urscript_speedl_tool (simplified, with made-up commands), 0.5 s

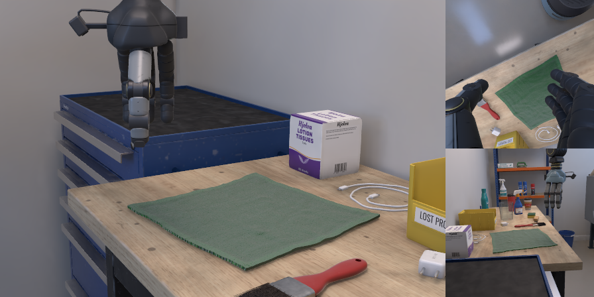R -117 179 870, -1 100 1, -4 -1 100, 118, tips 0 -75 176, 30 67 178, 0 67 178, -30 67 178. Camera 1279, 0 25 97, 100 0 0

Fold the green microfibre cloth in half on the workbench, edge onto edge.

speedl(in_tool([-0.166, -0.081, 0.105, 0.00, -0.06, -0.31]), a=5)
rq_move(116)
set_thumb([0.000, 0.025, 0.000])
set_index([0.000, -0.035, 0.000])
set_middle([0.000, -0.035, 0.000])
set_ring([0.000, -0.035, 0.000])
